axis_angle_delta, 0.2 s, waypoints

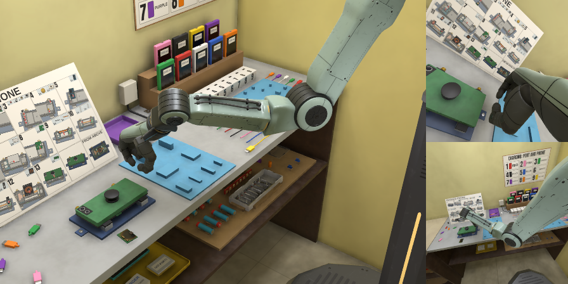R 545 395 69, 3 -1 -100, 99 -17 4, 4, tips 22 40 129, 24 74 131, 8 53 90, -13 49 80. Camera -282 1248 874, 48 -70 -52, -82 -57 1

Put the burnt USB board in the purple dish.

position: -3.0 4.3 0.0; rotation: -0.05 0.45 -0.89 1.1; gripper: 0.4; thumb: 0.0 0.0 0.0; index: 0.0 -0.1 0.0; middle: 0.0 0.0 -0.1; ring: 0.0 0.0 0.0
